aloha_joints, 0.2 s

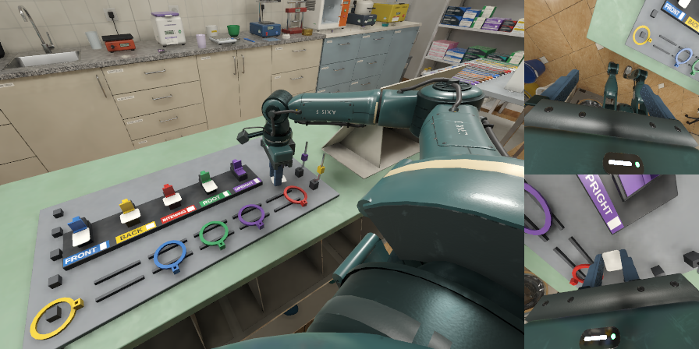R joints 89 75 -98 99 -92 81 -38, 427 -423 40, 0 -1 -100, 88 -47 0, 30. L joints 125 52 -94 114 119 -102 64, 362 206 285, 0 0 -100, 0 -100 0, 110. Torso joints 367. Base. Head -43 40. Camera 91 -58 465, 56 -52 -64, -68 -73 0
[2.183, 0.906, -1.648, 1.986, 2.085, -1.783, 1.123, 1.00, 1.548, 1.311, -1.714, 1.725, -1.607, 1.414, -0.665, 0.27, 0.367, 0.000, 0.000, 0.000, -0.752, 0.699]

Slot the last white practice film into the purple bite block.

[2.182, 0.905, -1.648, 1.986, 2.085, -1.782, 1.123, 1.00, 1.570, 1.266, -1.684, 1.698, -1.586, 1.470, -0.440, 0.00, 0.367, 0.000, 0.000, 0.000, -0.749, 0.698]
